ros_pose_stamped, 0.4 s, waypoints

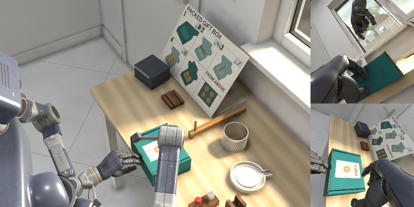R 490 -81 979, 0 0 -100, 55 83 0, 39, tips 15 9 124, 15 84 126, 6 43 74, -10 40 66, -22 39 59. L 413 11 831, 86 -2 -50, -50 1 -86, 18, tips 15 -30 125, 24 -63 125, 7 -63 126, -10 -40 66, -22 -39 59. Base. Camera 58 -786 2104, 33 59 -74, 87 -50 -1
right_pose: {position: {x: 0.4904, y: -0.0814, z: 0.9793}, orientation: {x: -0.289, y: -0.957, z: -0.002, w: 0.000}}
right_gripper: {position: 0.0394}
right_thumb: {thumb_x: 0.0154, thumb_y: 0.0094, thumb_z: 0.1241}
right_index: {index_x: 0.0153, index_y: 0.0840, index_z: 0.1256}
right_middle: {middle_x: 0.0061, middle_y: 0.0434, middle_z: 0.0744}
right_ring: {ring_x: -0.0098, ring_y: 0.0398, ring_z: 0.0662}
right_little: {little_x: -0.0215, little_y: 0.0392, little_z: 0.0592}
left_pose: {position: {x: 0.4131, y: 0.0114, z: 0.8311}, orientation: {x: -0.604, y: 0.621, z: -0.357, w: 0.348}}
left_gripper: {position: 0.0177}
left_thumb: {thumb_x: 0.0150, thumb_y: -0.0303, thumb_z: 0.1246}
left_index: {index_x: 0.0236, index_y: -0.0629, index_z: 0.1255}
left_middle: {middle_x: 0.0066, middle_y: -0.0630, middle_z: 0.1257}
left_ring: {ring_x: -0.0100, ring_y: -0.0402, ring_z: 0.0658}
left_little: {little_x: -0.0215, little_y: -0.0393, little_z: 0.0594}
base: {forward: 0.0000, left: 0.0000, turn_left: 0.000}

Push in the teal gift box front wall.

right_pose: {position: {x: 0.4904, y: -0.0812, z: 0.9793}, orientation: {x: -0.289, y: -0.957, z: -0.002, w: 0.000}}
right_thumb: {thumb_x: 0.0155, thumb_y: 0.0094, thumb_z: 0.1238}
right_index: {index_x: 0.0153, index_y: 0.0840, index_z: 0.1249}
right_middle: {middle_x: 0.0061, middle_y: 0.0434, middle_z: 0.0745}
right_little: {little_x: -0.0210, little_y: 0.0392, little_z: 0.0589}
left_pose: {position: {x: 0.4358, y: 0.0088, z: 0.8314}, orientation: {x: -0.604, y: 0.623, z: -0.358, w: 0.347}}
left_gripper: {position: 0.0176}
left_thumb: {thumb_x: 0.0151, thumb_y: -0.0302, thumb_z: 0.1247}
left_middle: {middle_x: 0.0067, middle_y: -0.0631, middle_z: 0.1257}
left_ring: {ring_x: -0.0107, ring_y: -0.0403, ring_z: 0.0662}
left_little: {little_x: -0.0214, little_y: -0.0393, little_z: 0.0594}
base: {forward: -0.0001, left: 0.0000, turn_left: 0.000}
